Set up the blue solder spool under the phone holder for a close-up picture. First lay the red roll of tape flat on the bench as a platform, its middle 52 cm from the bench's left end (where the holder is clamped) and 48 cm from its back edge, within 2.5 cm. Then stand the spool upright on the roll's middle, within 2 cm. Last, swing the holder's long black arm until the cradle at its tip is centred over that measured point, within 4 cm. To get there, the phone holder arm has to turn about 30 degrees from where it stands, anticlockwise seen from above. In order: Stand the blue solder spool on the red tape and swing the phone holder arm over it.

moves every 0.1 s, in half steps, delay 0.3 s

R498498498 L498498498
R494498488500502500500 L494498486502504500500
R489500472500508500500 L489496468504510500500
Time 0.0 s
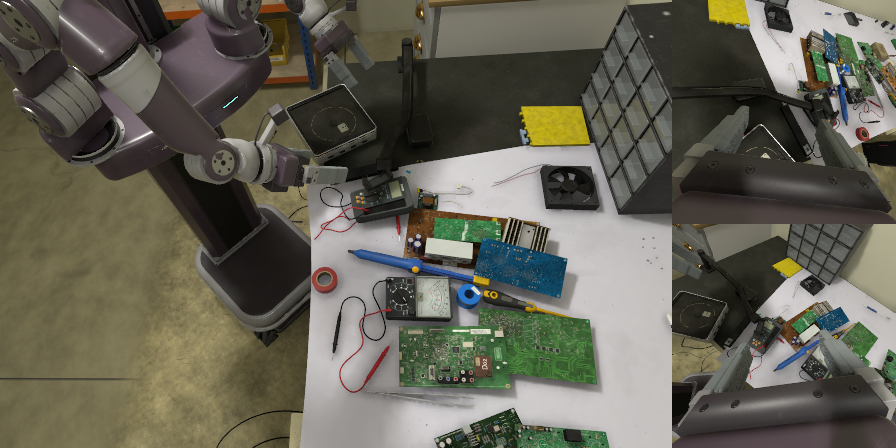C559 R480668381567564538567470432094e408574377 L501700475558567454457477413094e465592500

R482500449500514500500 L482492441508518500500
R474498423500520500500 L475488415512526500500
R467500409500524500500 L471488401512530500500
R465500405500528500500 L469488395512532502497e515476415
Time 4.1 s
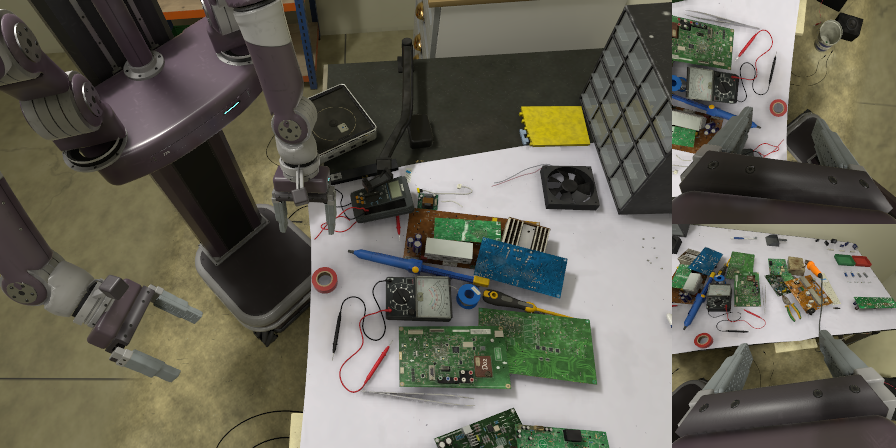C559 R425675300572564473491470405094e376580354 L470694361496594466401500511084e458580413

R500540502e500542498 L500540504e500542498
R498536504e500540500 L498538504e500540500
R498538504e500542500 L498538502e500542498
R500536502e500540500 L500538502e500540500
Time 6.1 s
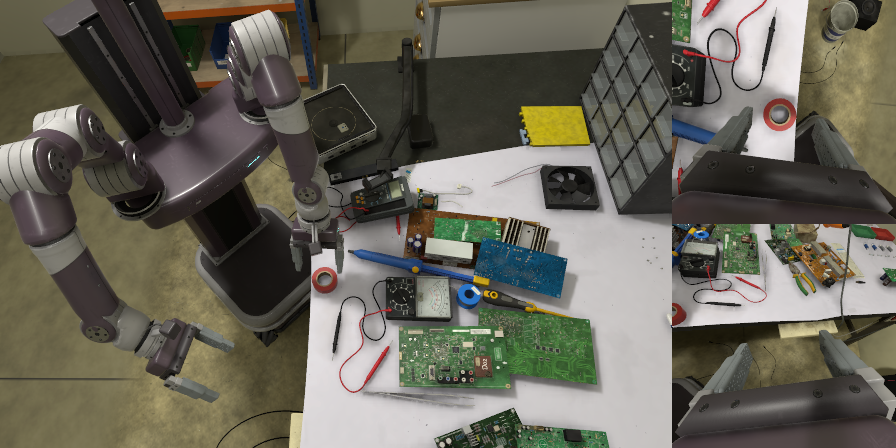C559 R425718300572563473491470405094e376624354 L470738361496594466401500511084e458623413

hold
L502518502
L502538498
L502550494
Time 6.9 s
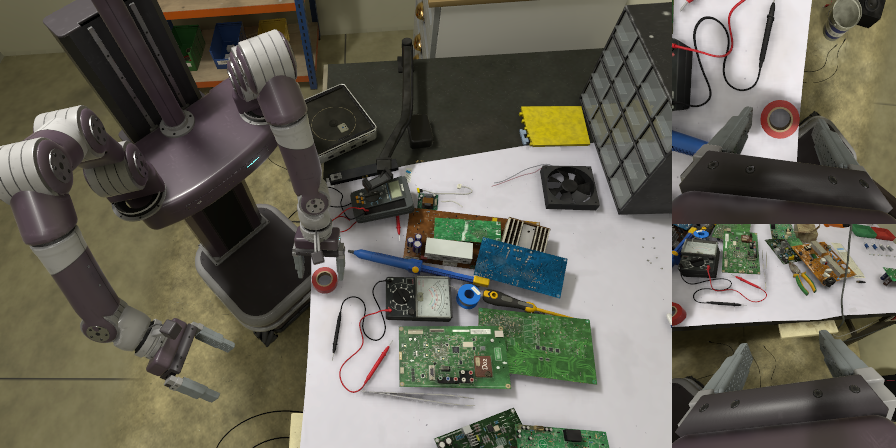C559 R426719300572564473491470405094e376624354 L470749360496594466401500511084e460631407

L500508502500500500500
hold
hold
hold
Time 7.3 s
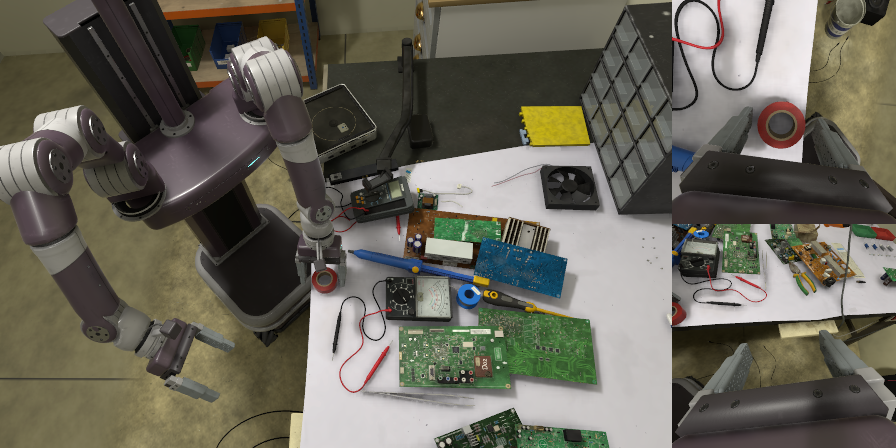C559 R425718300572564473491470405094e376624354 L470754359496594466401500511084e461636404

L500498502500500500460
L500498502500500500460
L500500502500500500460
L500500502500500500490
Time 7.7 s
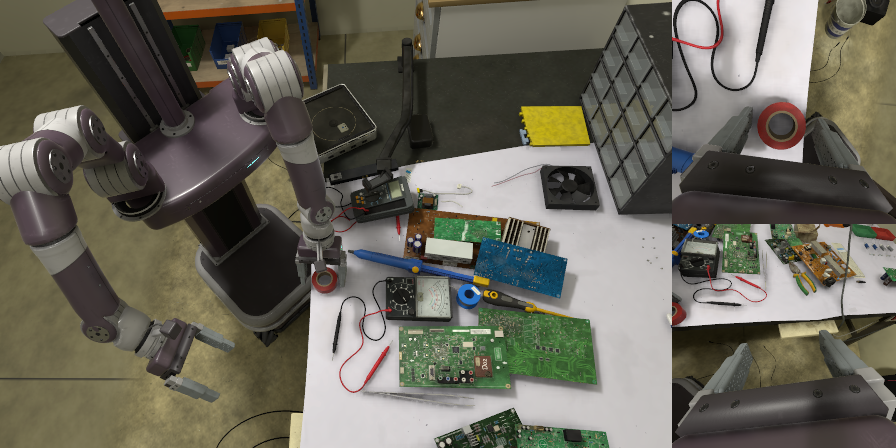C559 R425718300572564473491470405094e376624354 L470754359496594466401500511076e461636404

L500488502500500500490
L500470504500500498490
L498444502498500500500
L498418500
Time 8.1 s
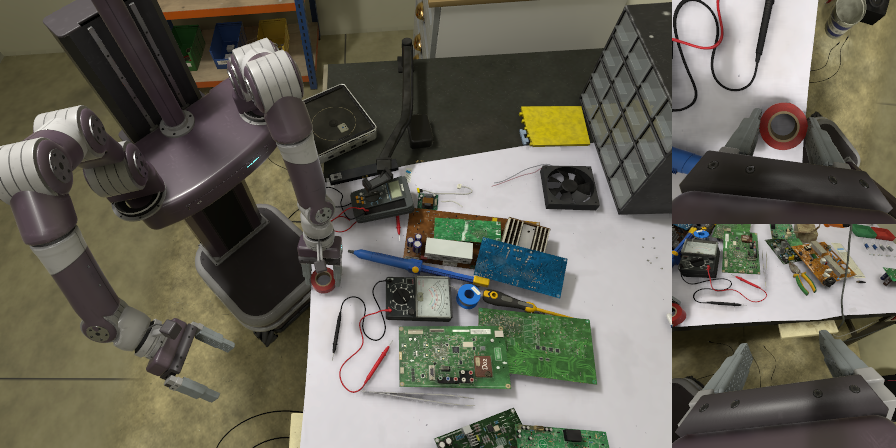C559 R426719300572564473491470405094e376624354 L470753359496594467401500511060e461635405

L498418502
L500438504
L500462504
L500482502
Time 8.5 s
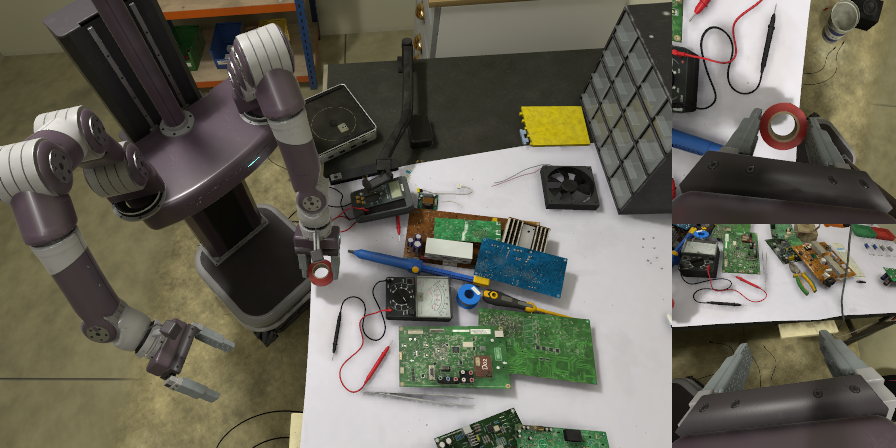C559 R425718300572564473491470405094e376624354 L470738359496594466401500511060e458624413

hold
hold
hold
L516496512500496498500
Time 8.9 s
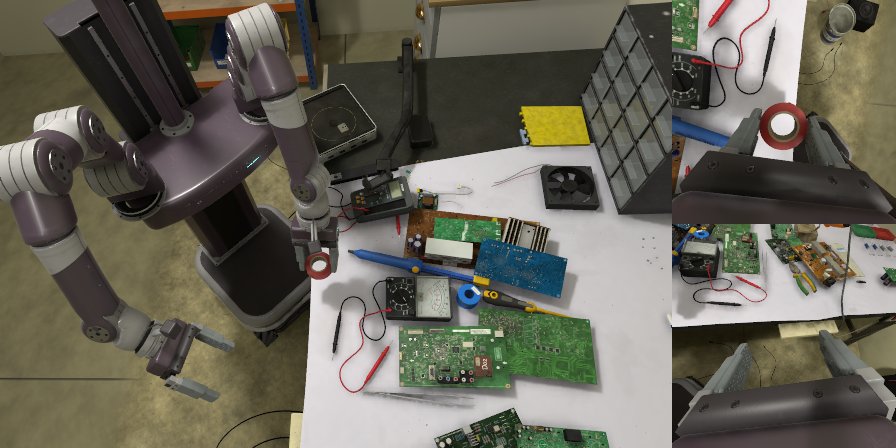C559 R426719300572564473491470405094e376624354 L470733359496594466401500511060e457621415

L535492523500490500500
L557488536500486500500
L575486546500480500500
L584486551500478500500
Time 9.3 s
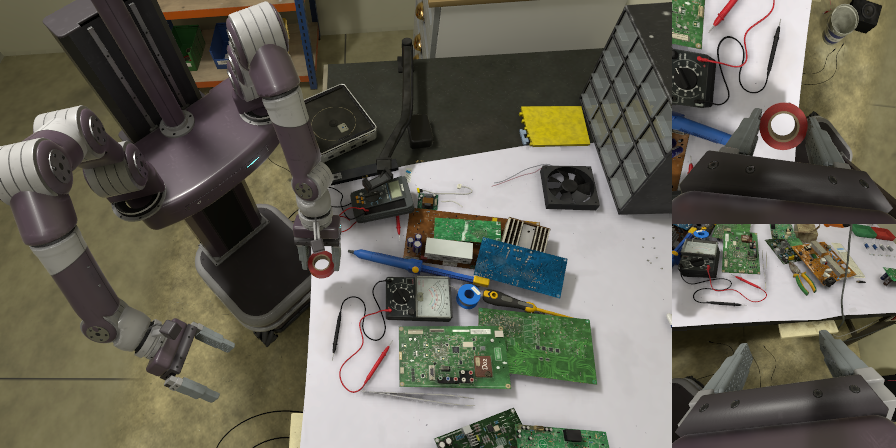C559 R425719300572564473491470405094e376624354 L474732361497594466400500508060e458621417

L590488555502476498500
L592492555502476498500
L592496555500476498500
L592498555500476498500
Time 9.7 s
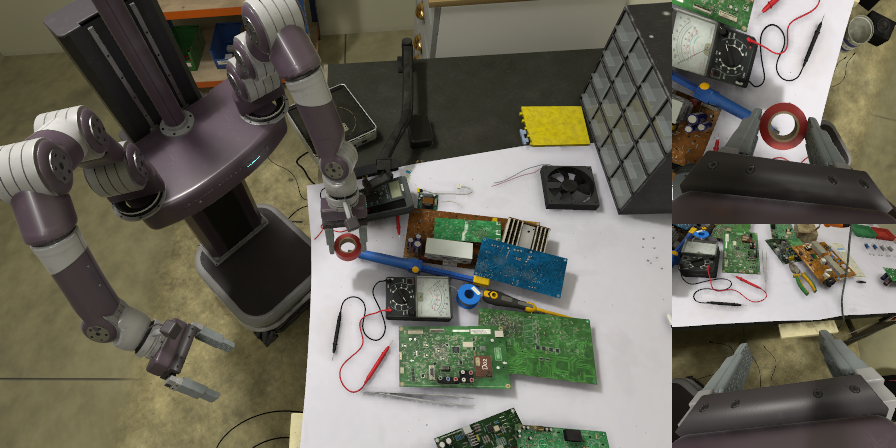C559 R426718300572564473491470405094e376624354 L492729372502594466400500492060e466619424

L590498555502476498500
L592498555502476498500
L592500553500476498500
L592500553500474498500
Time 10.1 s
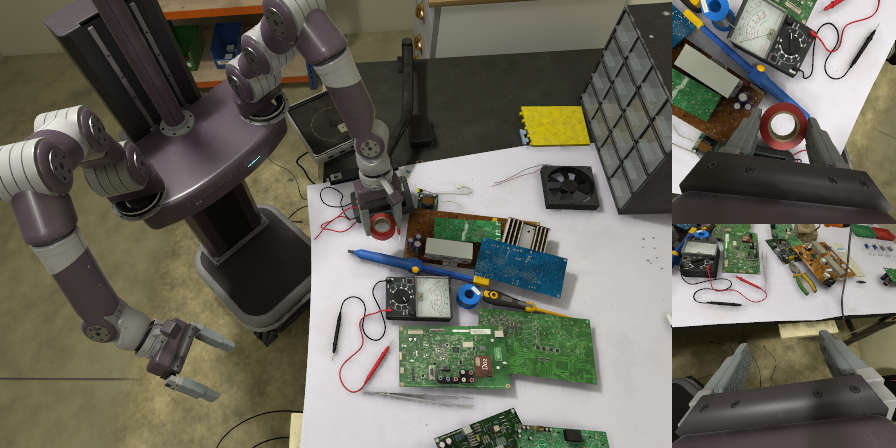C559 R426718301572564473491470405094e376624354 L513728383509594467404500474060e475620431

L590498555500476498500
L592498555500476498500
L592498553502476500500
L592498553502476498500
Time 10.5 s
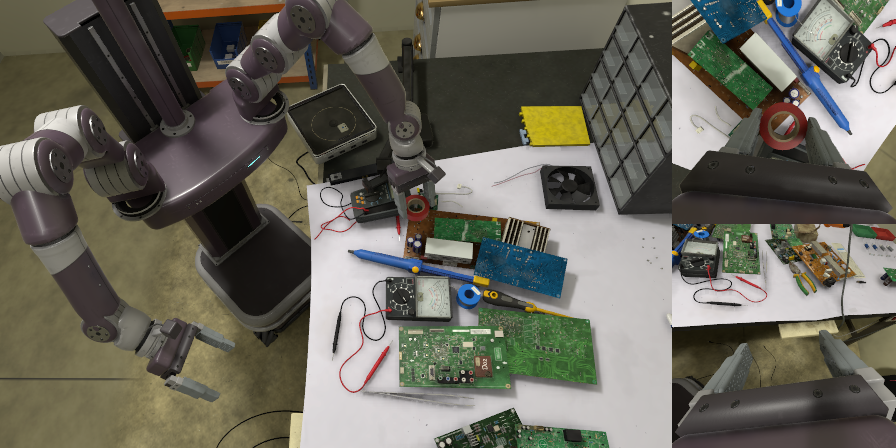C559 R426718301572564473491470405094e376624354 L533728395515594469410500456060e483623437

L592498555500474498500
L592498555500474498500
L592500555500476498500
L590510551500474498500
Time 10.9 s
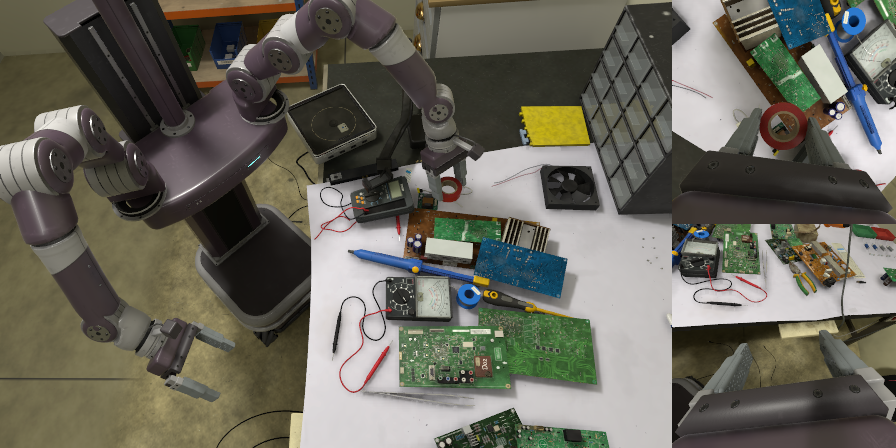C559 R426718301572564473491470405094e376624354 L554729407520594473420499440060e492629442

L583526547500472498500
L561554536500482498500
L537578523
L516580510
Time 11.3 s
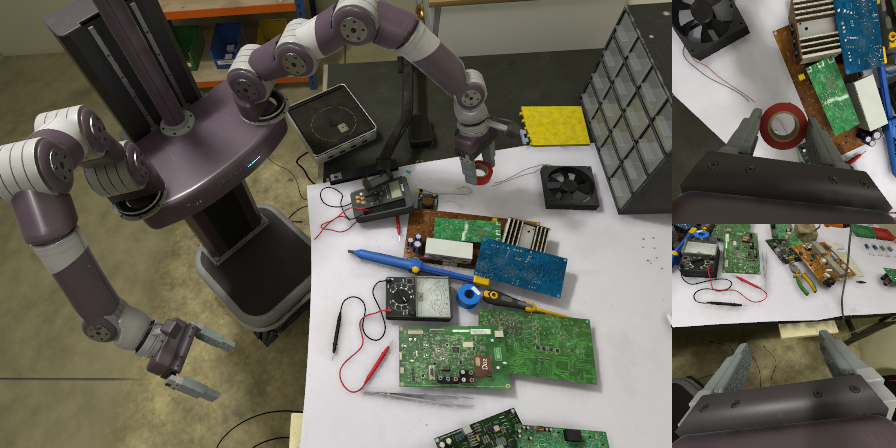C559 R426718301572564473491470405094e376624354 L573731418524594477433499426060e502640447

L504570504
L498552500
L496534500
L498518500
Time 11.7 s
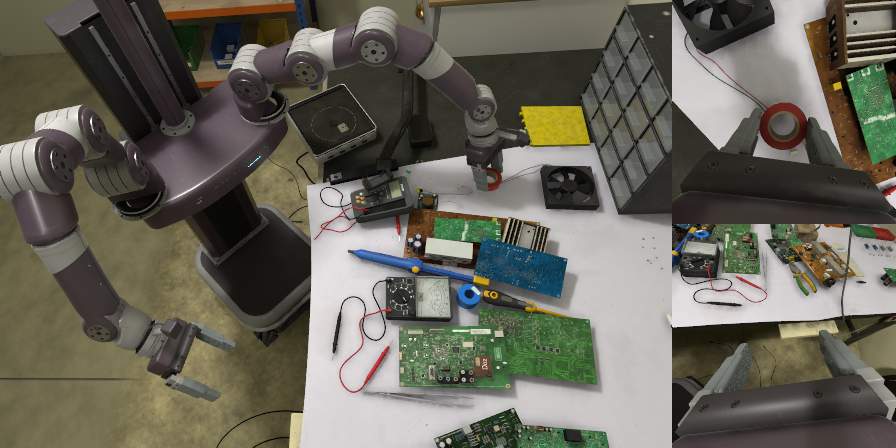C559 R426718301572564473491470405094e376624354 L579748422525594478435499424060e509653447

L498506500500500498521
L498500500
hold
hold
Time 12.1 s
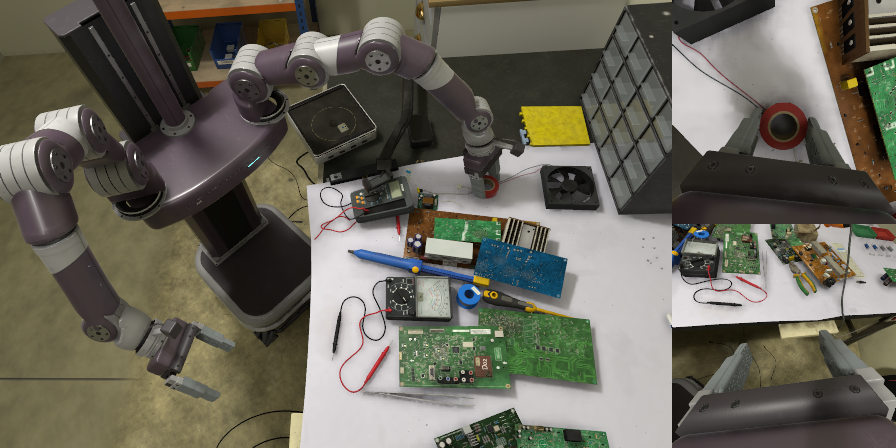C559 R426718301572564473491470405094e376624354 L578754422526594478435500424075e510656447

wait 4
L496496498
hold
hold
hold
L498480500
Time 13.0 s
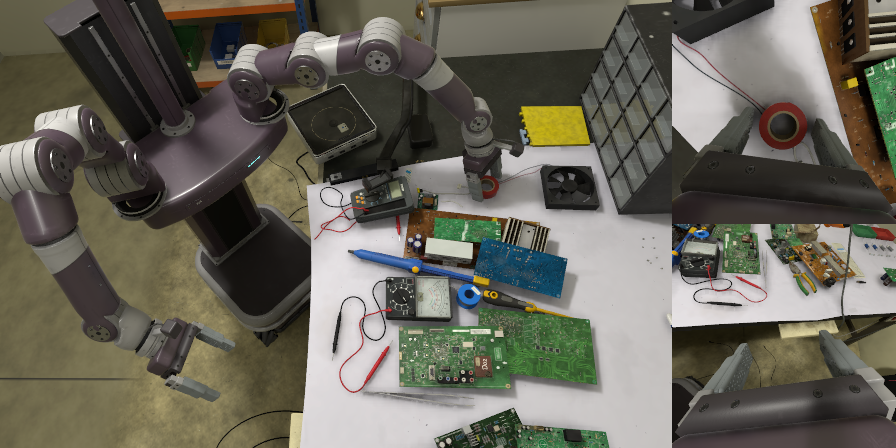C559 R426718301572564473491470405094e376624354 L578754421526594478435500424081e510656446

L498460500
L498436500500504500500
L496418494498508498497
L487424468496510496500
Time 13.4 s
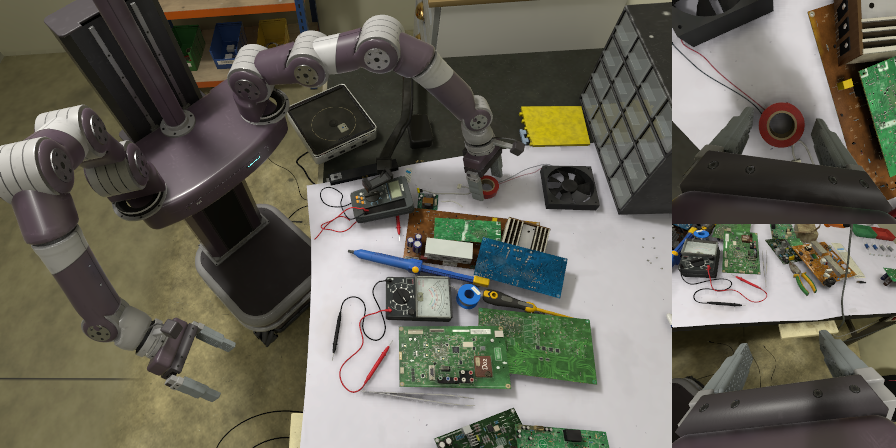C559 R426718301572564473491470405094e376624354 L578750421526594478435500424081e509653447

L480442439496512496497
L473468415496512498500
L471490407496512498500
R498498500 L469500405496512498500
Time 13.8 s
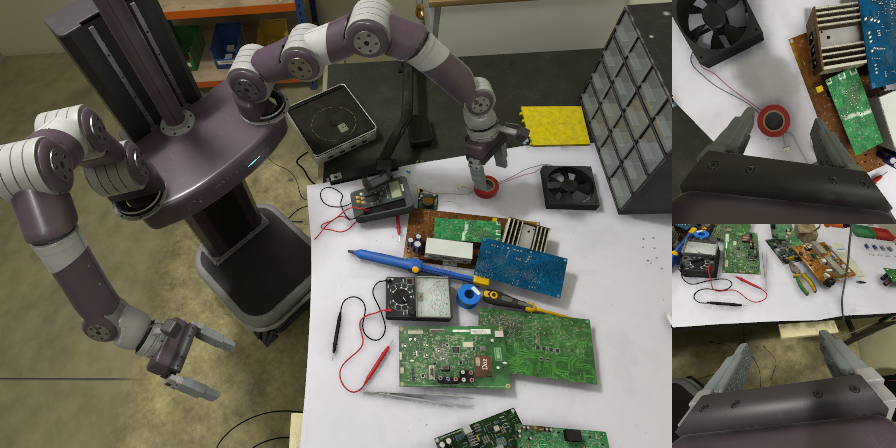C559 R426718301572564473491470405094e376624354 L576734414527593474429500429077e504643445

L467502403496510498497
L469502405494510496500
L471502405494512496500
L469502403496510496500
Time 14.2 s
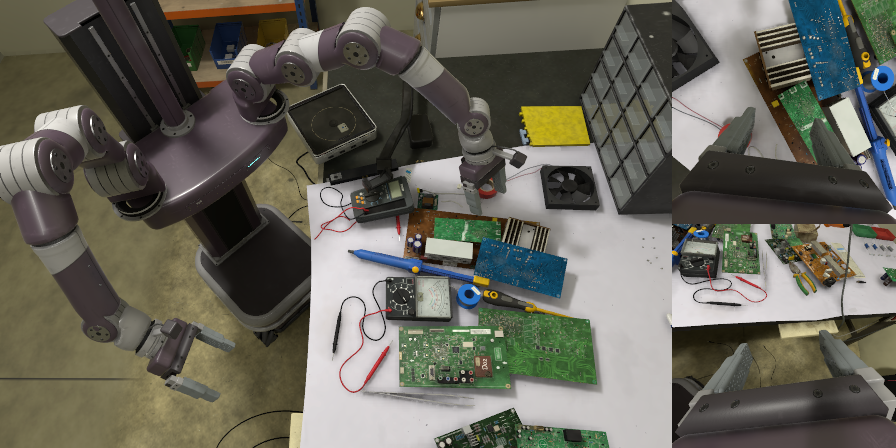C559 R426718300572564473491470405094e376624354 L569734392526592469424500435074e500644435

L469502403496510496500
L471502405494510496500
L469502405494510496496
L471502407494510496500
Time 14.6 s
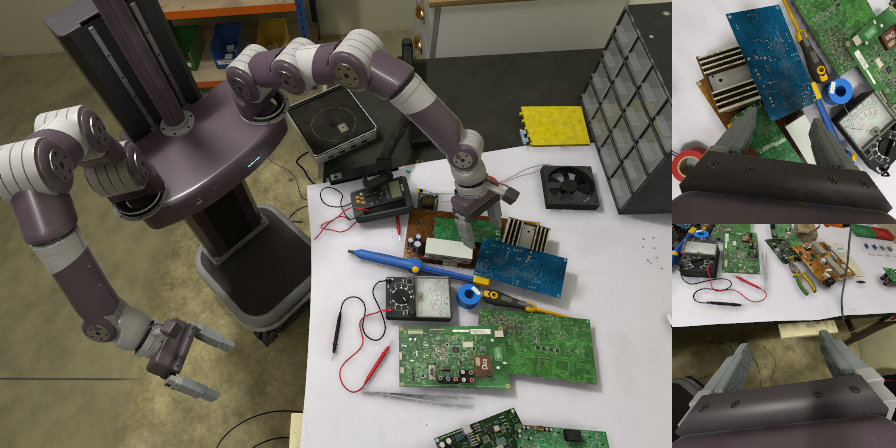C559 R426718300572564473491470405094e376624354 L563735371526590465419500442074e497648424

L473502415496510496500
L480502435496508498500
L487500456496506498500
L493498480
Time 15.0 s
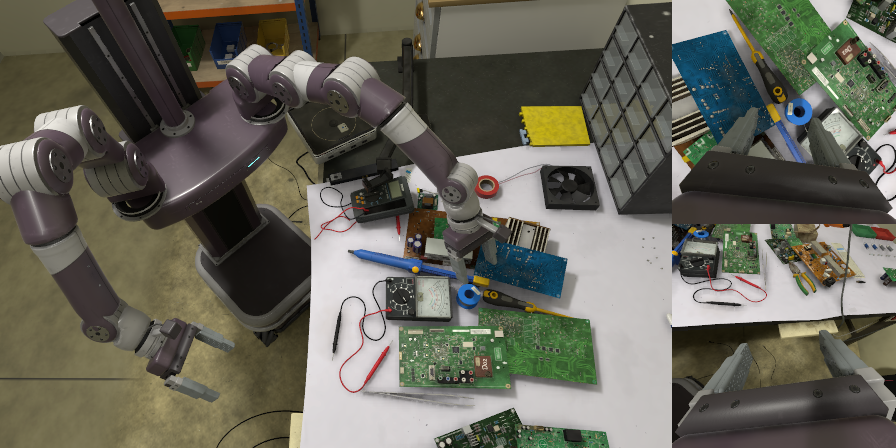C559 R425718300572564473491470405094e376624354 L556736350525588460415500448070e494656414

L498498496
hold
hold
hold
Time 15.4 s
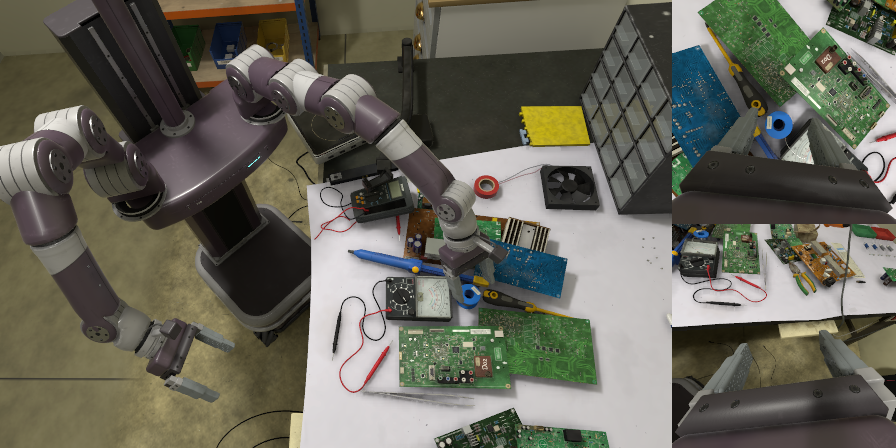C559 R425718300572564473491470405094e376624354 L555736344524588458413500450070e493659412

hold
hold
L500496504
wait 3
L500518504500502500494
L498536504500504500491
